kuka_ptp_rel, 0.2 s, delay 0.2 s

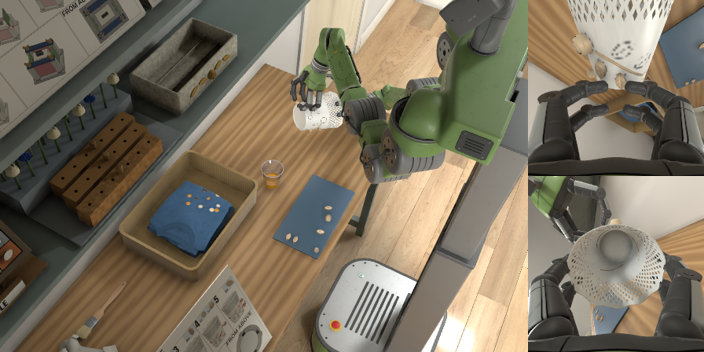R joints 50 -10 54 7 138 -135 58, 437 -246 161, 57 81 14, 63 -32 -71, 112, tips 18 -64 147, 18 64 147, -18 64 147, -18 -62 147. L joints -48 29 47 23 25 -127 51, 510 -155 230, 21 27 -94, -78 62 0, 20, tips 19 18 131, 18 -18 131, -18 -18 131, -18 18 131. Torso joints 824. Base. Camera -22 1138 1606, 28 -55 -78, -87 -49 3

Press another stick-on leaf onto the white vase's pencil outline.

R: GRIP(97.0)
L: PTP_REL {A1 -0.03, A2 -1.05, A3 1.48, A4 0.21, A5 0.59, A6 -1.01, A7 0.44}
L: GRIP(20.1)
